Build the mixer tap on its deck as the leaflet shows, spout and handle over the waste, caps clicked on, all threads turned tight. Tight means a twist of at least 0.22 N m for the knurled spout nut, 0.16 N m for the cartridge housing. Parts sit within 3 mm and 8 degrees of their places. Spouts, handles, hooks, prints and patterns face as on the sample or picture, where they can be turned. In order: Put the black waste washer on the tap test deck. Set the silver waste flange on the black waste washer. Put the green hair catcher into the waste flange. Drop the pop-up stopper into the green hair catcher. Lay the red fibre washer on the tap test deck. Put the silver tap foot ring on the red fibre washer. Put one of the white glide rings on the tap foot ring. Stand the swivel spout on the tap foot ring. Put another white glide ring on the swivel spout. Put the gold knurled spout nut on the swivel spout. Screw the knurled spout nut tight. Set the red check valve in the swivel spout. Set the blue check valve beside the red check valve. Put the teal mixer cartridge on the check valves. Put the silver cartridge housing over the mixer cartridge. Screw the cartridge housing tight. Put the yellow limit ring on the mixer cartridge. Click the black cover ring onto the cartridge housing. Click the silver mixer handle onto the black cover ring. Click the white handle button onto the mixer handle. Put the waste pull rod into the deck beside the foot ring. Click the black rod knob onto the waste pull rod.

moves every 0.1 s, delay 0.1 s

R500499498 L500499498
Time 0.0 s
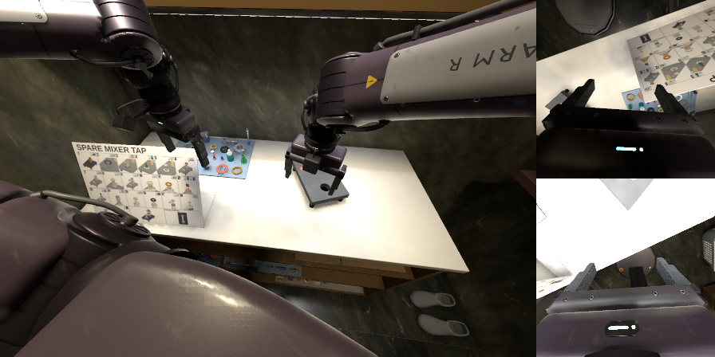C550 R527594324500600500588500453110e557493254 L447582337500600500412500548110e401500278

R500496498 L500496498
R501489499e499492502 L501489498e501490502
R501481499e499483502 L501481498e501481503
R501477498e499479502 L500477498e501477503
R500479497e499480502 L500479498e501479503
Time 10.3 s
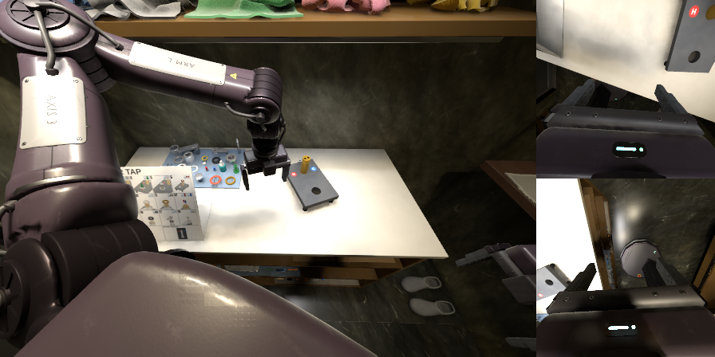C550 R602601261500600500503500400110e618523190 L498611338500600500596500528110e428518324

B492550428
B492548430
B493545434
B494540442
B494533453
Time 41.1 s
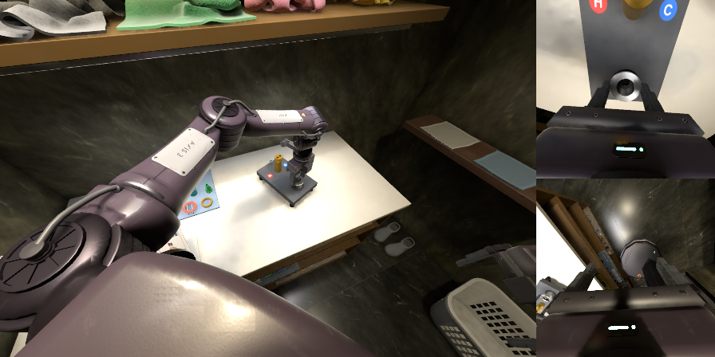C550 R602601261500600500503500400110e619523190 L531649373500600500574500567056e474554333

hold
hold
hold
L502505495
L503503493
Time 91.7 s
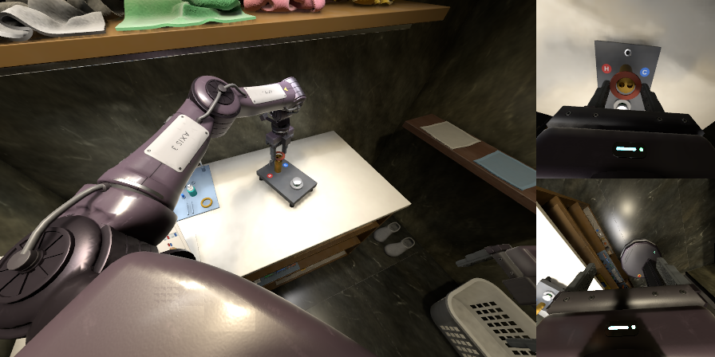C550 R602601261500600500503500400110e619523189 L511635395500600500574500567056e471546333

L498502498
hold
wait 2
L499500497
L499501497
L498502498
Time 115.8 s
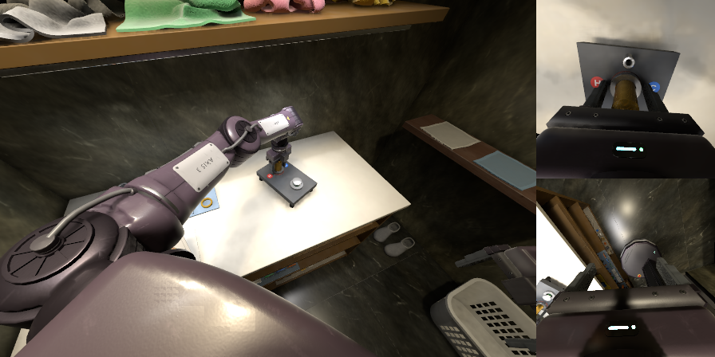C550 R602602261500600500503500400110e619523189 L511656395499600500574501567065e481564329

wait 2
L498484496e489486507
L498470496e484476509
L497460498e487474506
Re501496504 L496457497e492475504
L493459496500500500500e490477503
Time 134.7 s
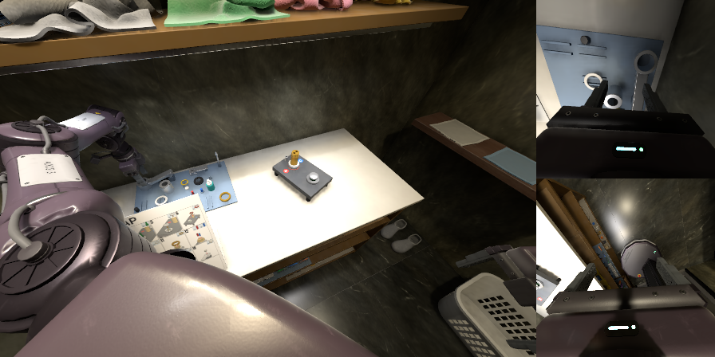C550 R603601261501600501503501400110e624524191 L367649374501600500462500592063e401554312

B486512499
hold
hold
hold
hold
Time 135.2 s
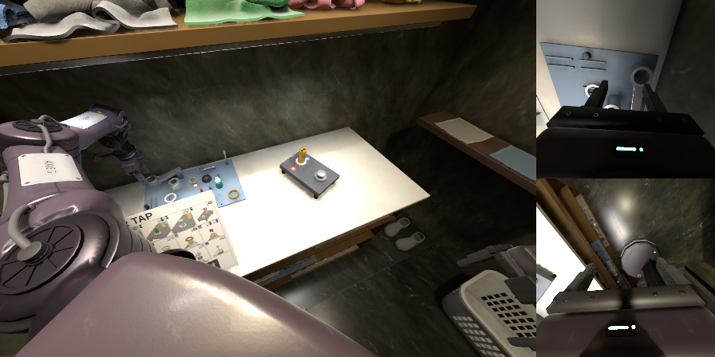C550 R603602261500600500503500400110e618523189 L367648375500600500462500592063e396554311

hold
hold
hold
hold
hold
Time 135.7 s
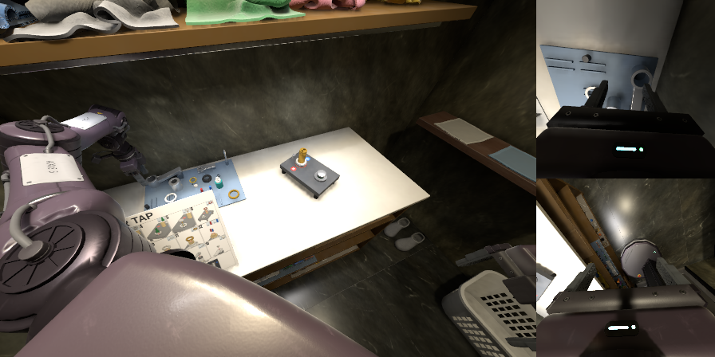C550 R603601261500600500503500400110e620523190 L367649375500600500462500592063e398554311

hold
L497502505502500501500
L494505512504501502500
L494510515504501502500
L495514515504501502500
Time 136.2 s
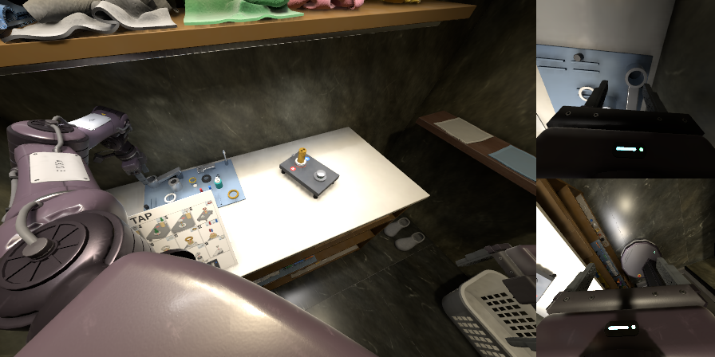C550 R603601261500600500503500400110e620523190 L365652380498600504463496593063e401556314

L497514510
L499511503502500500500
L500505499
hold
hold
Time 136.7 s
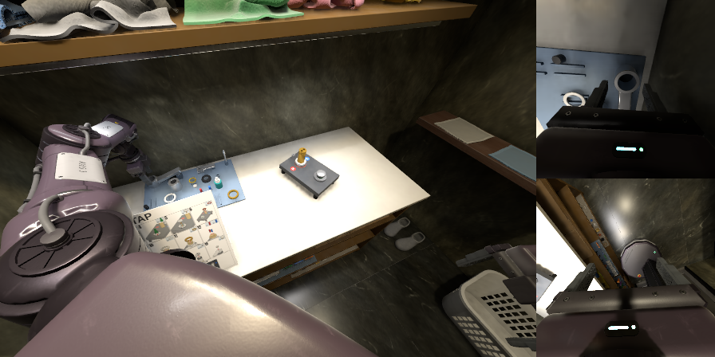C550 R603601261500600500503500400110e620523189 L364657382498600506463493593063e404560316

hold
L500510500
L499520500
L499520499
L500514499
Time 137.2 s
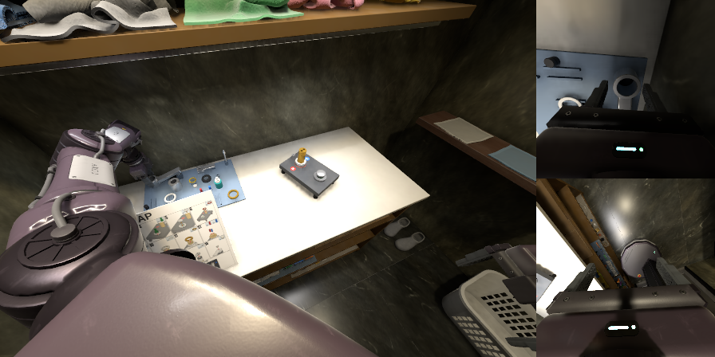C550 R603601261500600500503500400110e620523190 L364663383498600506463493593063e406564318

L500508498
L500503498
L501500498
hold
hold
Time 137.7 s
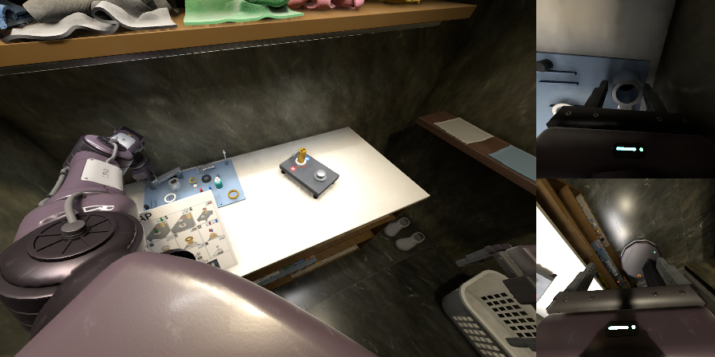C550 R603601261500600500503500400110e620523190 L364667383498600507463493593063e409568319

L501499498500500500460
L501499498500500500460
L501498498500500500460
L500498498500500501460
L500499499500500501460
L501499499500500500490
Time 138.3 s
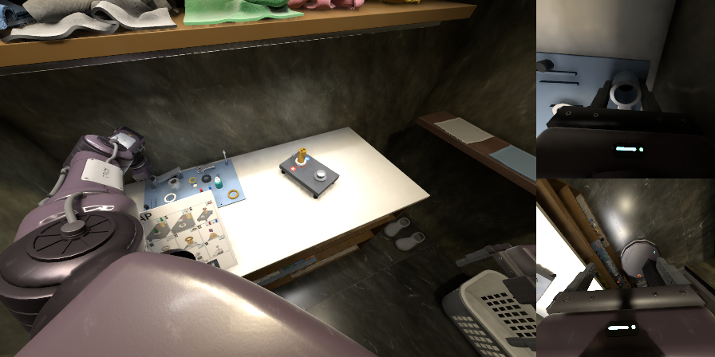C550 R603601261500600500503500400110e620523190 L364667383497600506463493593050e409568319

L501498499501500500490
L501498499501500500490
hold
hold
hold
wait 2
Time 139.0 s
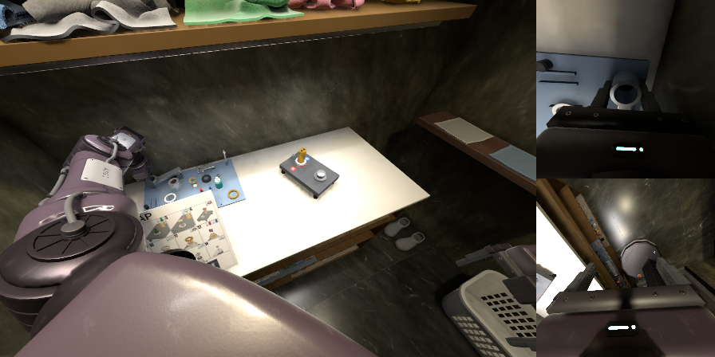C550 R603601261500600500503500400110e620523189 L364667383497600506463493593050e409568319

L500493498
L501487497
L502477494
L505469491499500499500
L508466484497500498500
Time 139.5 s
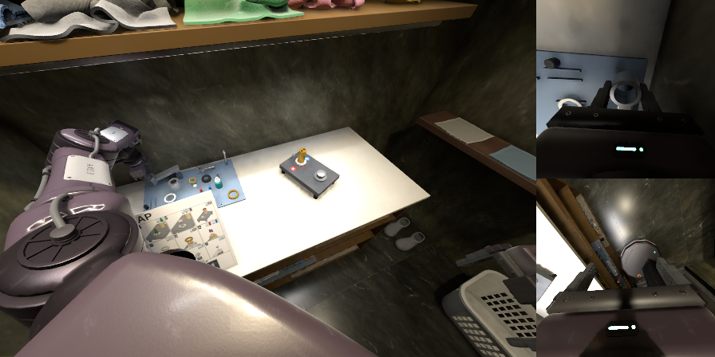C550 R603601261500600500503500400110e620523189 L364659381497600506463494593050e403560315

L511469479496500497500
L511476481497500498500
L508484486497500498500
L505491492
L502496497
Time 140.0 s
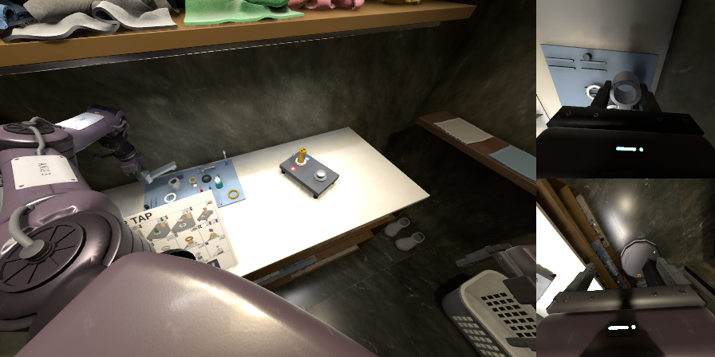C550 R603601261500600500503500400110e620523190 L368648374500600500463500593050e396554309

hold
hold
hold
hold
hold
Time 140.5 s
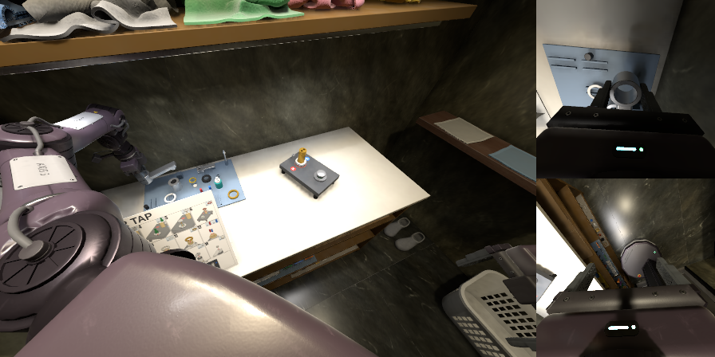C550 R603601261500600500503500400110e620523189 L368648374500600500463500593050e396554309

hold
hold
B503498500
B512490500
B525480499
B535473499
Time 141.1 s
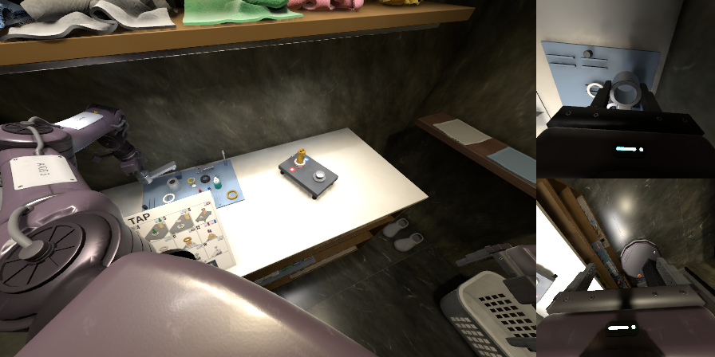C550 R604600261501600500503500400110e623523191 L370649374501600500463500593050e399554310

L508496501 B540469498
B539469498
B532474499
L495499495 B521483500
B508494500
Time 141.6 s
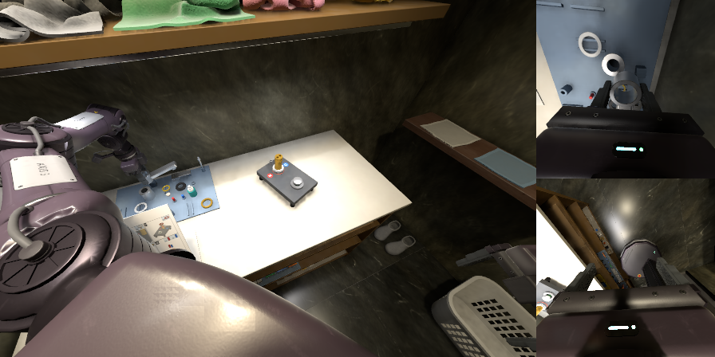C550 R602602260499600500503500400110e615523187 L367648373499600499464500593050e391554307

hold
hold
hold
hold
hold
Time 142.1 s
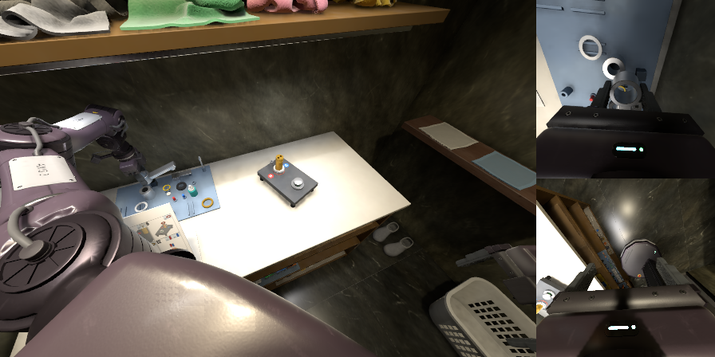C550 R603601261501600500503500400110e621523190 L369649374500600500463500593050e397554309

hold
hold
hold
hold
L514497501500504500500
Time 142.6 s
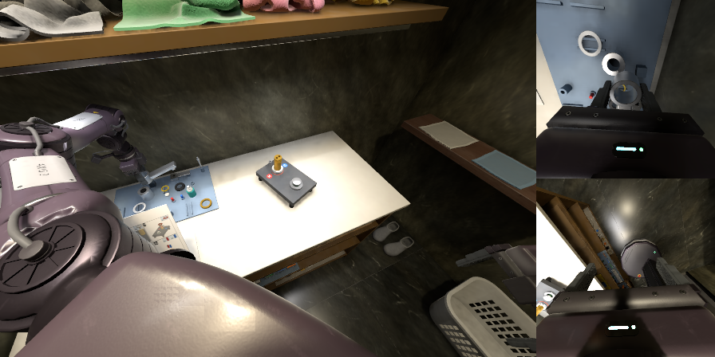C550 R603601261500600500503500400110e620523190 L368648374500600500463500593050e396554309

L530496503500508500500
L543495505501511499500
L549495505501512499500
L552494505500513499500
L553495505500514499500
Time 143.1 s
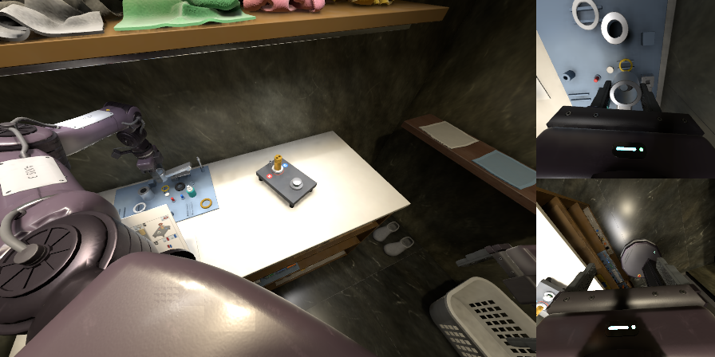C550 R603601261500600500503500400110e620523190 L390647377500600500483500599050e394553307

L553496506500514499500
L553495506500514499500
L552494506500514499500
L552492506500514499500
Re500499502 L552491505501514499500e519494518
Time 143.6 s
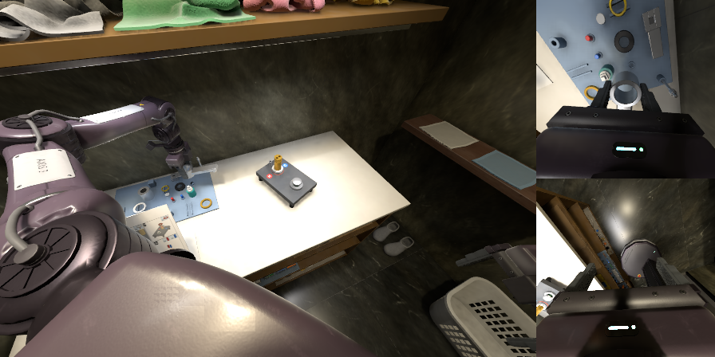C550 R603601261500600500503500400110e620523189 L419645381500600500510500600050e400552313

L552489505501513499500
L551487506500513499500
L551486506500514499500
L551485506500514499500
L551484505500513499500e531491519
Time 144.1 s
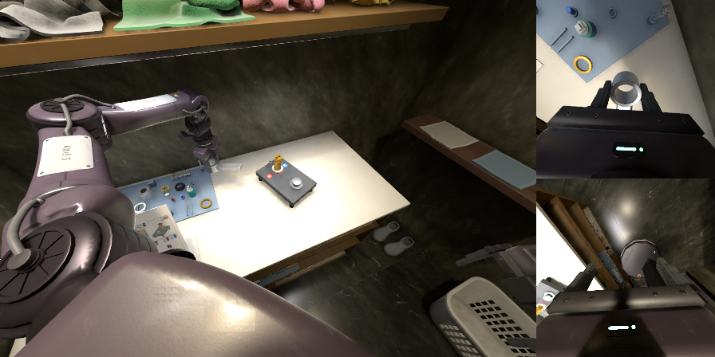C550 R602601261500600500503500400110e619523189 L446639385500600500535500594050e411549323

L550484505500513500500e537486520
L550483505500513500500
L550483505500513499500
L550485505500513499500e542488514
L549485506500513500500e546487512
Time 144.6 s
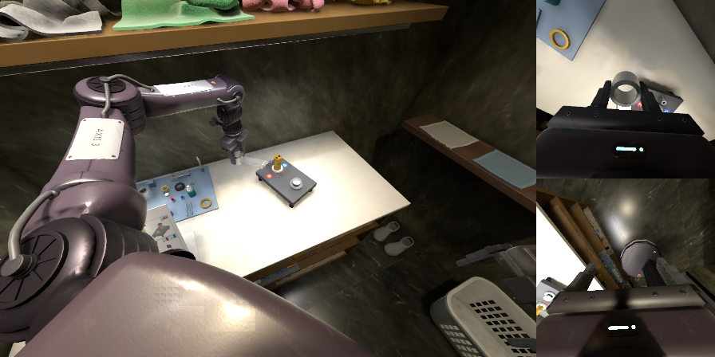C550 R602601261500600500503500400110e619523189 L471632388500600500555500583050e426544330

L550485506500513500500e549493510
L550489505500511499500e552499508
L550493505500509499500e554500504
L547497505500507499500e555506501
L542499505501505499500e556509497
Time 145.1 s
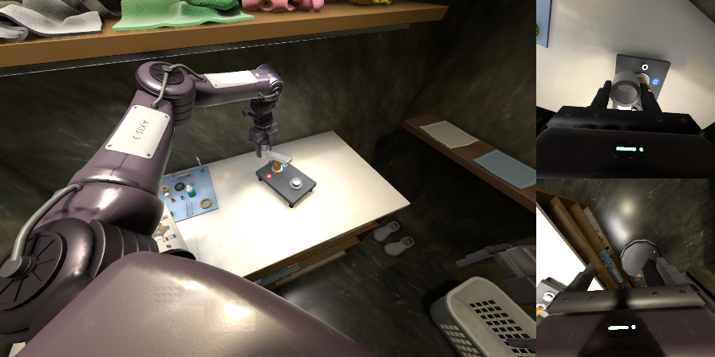C550 R602601261500600500503500400110e619523189 L501627393500600500572500569050e457540335

L529503502500503500500
L517504501
L507506499500501499500
L501505498
L497503498
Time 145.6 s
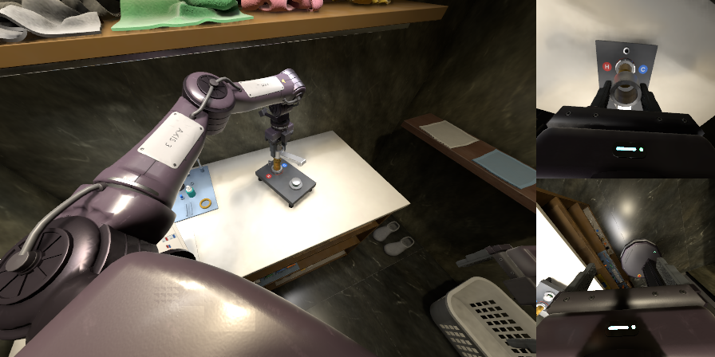C550 R602601261500600500503500400110e618523189 L511630394500600500575500567050e469544333

L497500498
hold
hold
hold
hold
L497499497
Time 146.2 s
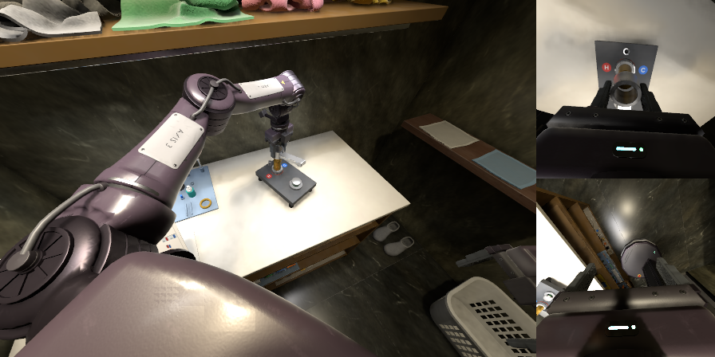C550 R602601261500600500503500400110e619523189 L511631394500600500575500567050e469544333

hold
hold
hold
L498501498
L498504498
L498505497
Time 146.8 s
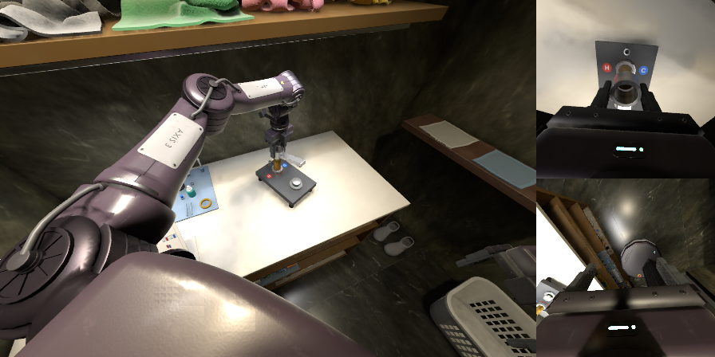C550 R602601261500600500503500400110e619523189 L510631394500600500575500567050e469545333

L498503497
hold
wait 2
L499501497
L500500496
L500500497
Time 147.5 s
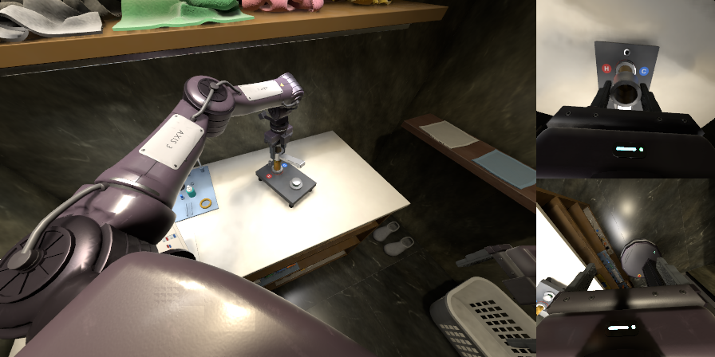C550 R602601261500600500503500400110e619523189 L510632394500600500575500567050e469545334

L500500498
L499497500
L498497501
L496497500
L495497500
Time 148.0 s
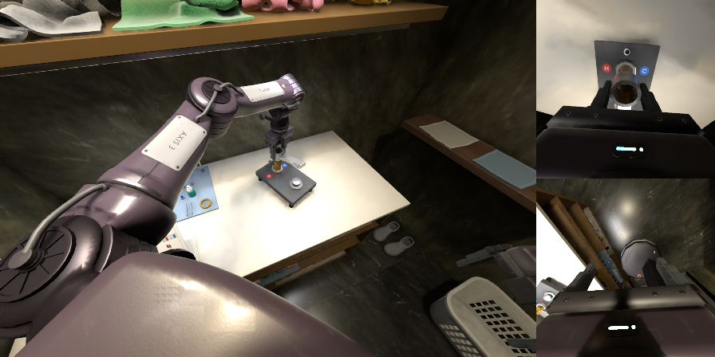C550 R602601261500600500503500400110e619523189 L511633394500600499575500567050e470546333

L495497499
L495497497
L496498496
L498498496
L499498496
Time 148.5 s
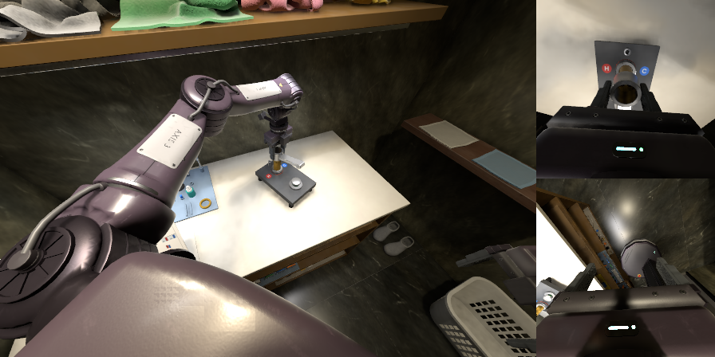C550 R602601260500600500503500400110e619523189 L510633394501600500575499567050e467545334

L500498497
L499498498
L498499499
L497499499
hold
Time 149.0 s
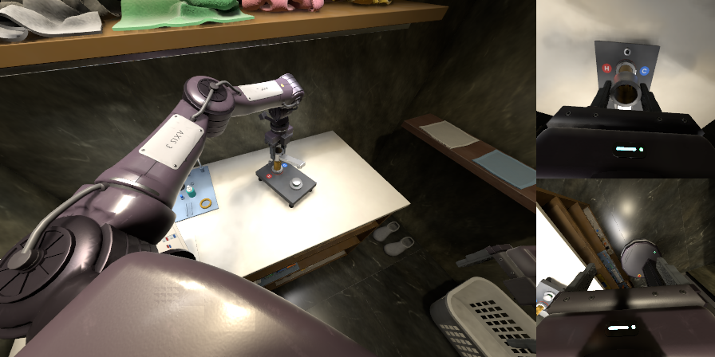C550 R602601261500600500503500400110e619523189 L510633394500600500575500567050e469546334

L498499498
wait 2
L498507498
L498516498
L497521497
L497528498
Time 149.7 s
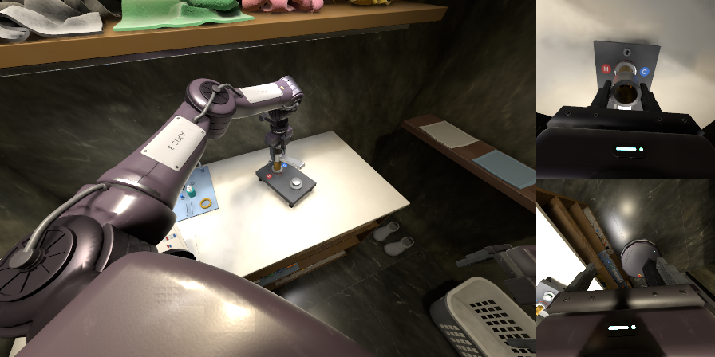C550 R602601261500600500503500400110e619523190 L511635395501600500575499567050e469547334

L497530498
L497530498
L497527498
L497524498
L497520497
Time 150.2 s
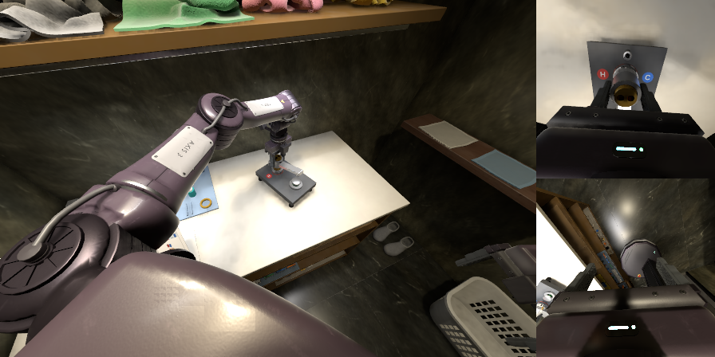C550 R602601261500600500503500400110e619523190 L511646395500600500575500567050e473555334

L497516498
hold
hold
hold
L497503498
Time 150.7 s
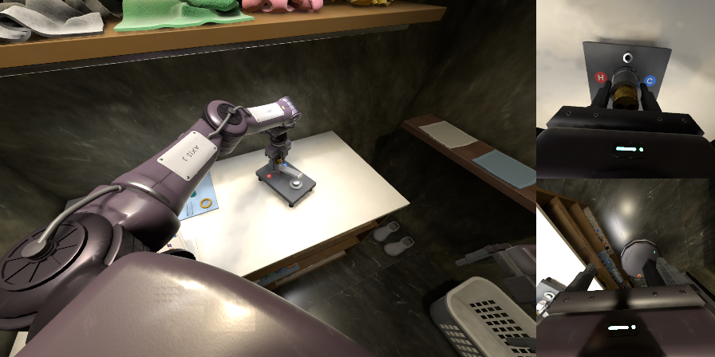C550 R602601261500600500503500400110e619523190 L511649395500600500575500567050e474557333

L497501498500500500510
L497500498500500500509
hold
hold
hold
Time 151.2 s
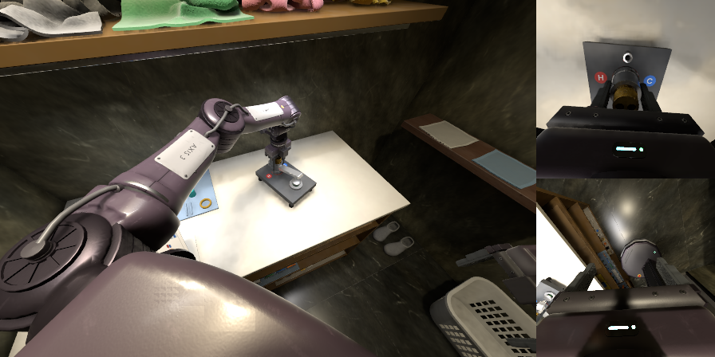C550 R602601261500600500503500400110e619523189 L511649394500600500575500567051e472556333

hold
hold
hold
L499485497
L498471497
L497462497
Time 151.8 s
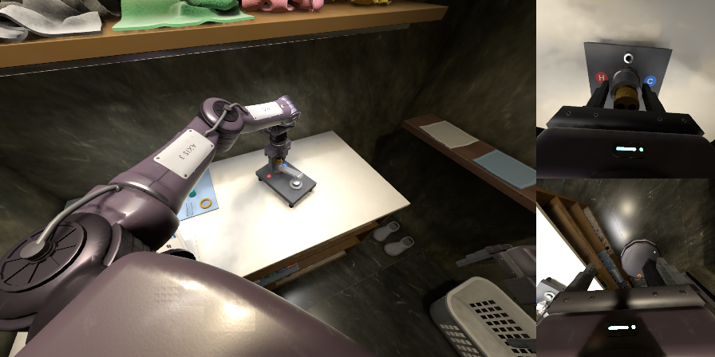C550 R602601261500600500503500400110e619523189 L510647394500600500575500567059e471554333

L494462496500500500505
L484470494
L472482490
L459491487499500500500
L451497485
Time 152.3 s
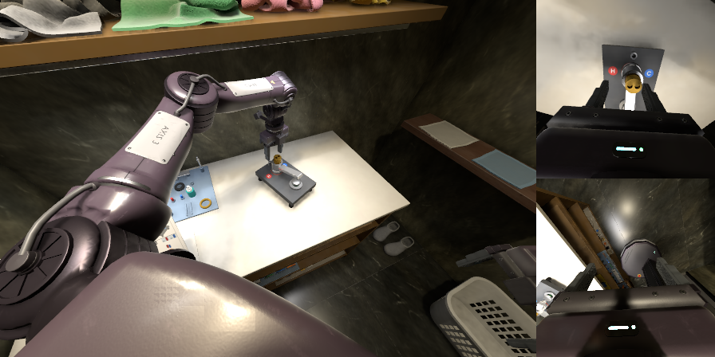C550 R602601261500600500503500400110e619523189 L502630391500600501575500567064e452542335

L447502483e449494495
L447504483
L448506483
L449508483
L449509483
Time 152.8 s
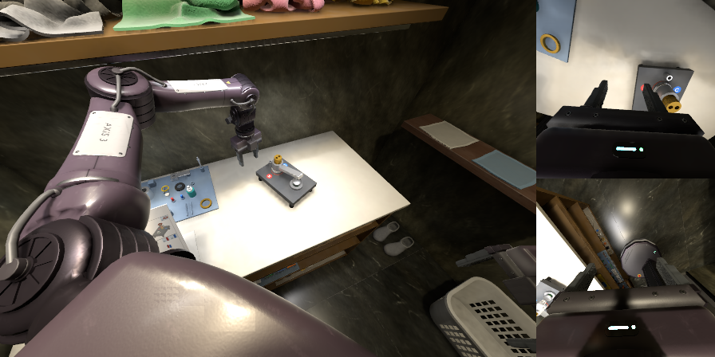C550 R602601261500600500503500400110e619523189 L474632383500600500575500567064e424541329

L449509483
L449509484
L449509484
L449508483
L449508483
